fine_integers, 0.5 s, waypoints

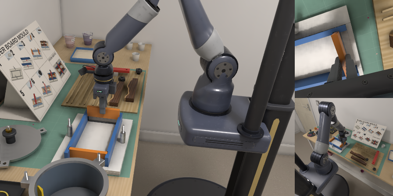R 461 66 879, 0 0 -100, -3 -100 0, 11. Base. Camera 277 1021 1501, 2 -86 -50, -99 -7 8
46073,6617,87862,31399,-485,13,1118,0,0,0

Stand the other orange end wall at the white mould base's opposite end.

46078,6624,86638,31405,-493,24,18,-10,20,0
